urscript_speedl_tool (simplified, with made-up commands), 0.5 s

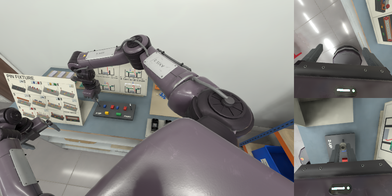R -326 571 440, -12 99 1, 13 0 99, 18. L -512 574 192, 0 100 0, 65 0 76, 110. Base. Head -49 52. Camera 680, 0 79 62, 100 0 0

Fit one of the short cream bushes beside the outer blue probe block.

right: speedl(in_tool([-0.003, 0.000, 0.025, 0.00, 0.00, 0.00]), a=5)
right: rq_move(255)
left: speedl(in_tool([0.000, 0.000, 0.000, 0.00, 0.00, 0.00]), a=5)
left: rq_move(0)
set_base([0.000, 0.000, 0.000])
set_head([0.00, 0.00])
